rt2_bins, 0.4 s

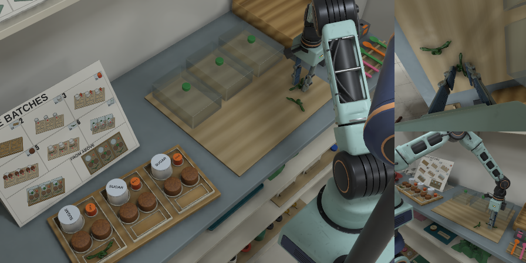R 462 -378 30, 0 0 -100, 100 0 0, 31. Base. Camera -168 673 1251, 46 -42 -79, -67 -74 0

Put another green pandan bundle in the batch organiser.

0 128 128 128 128 127 128 234 128 128 128
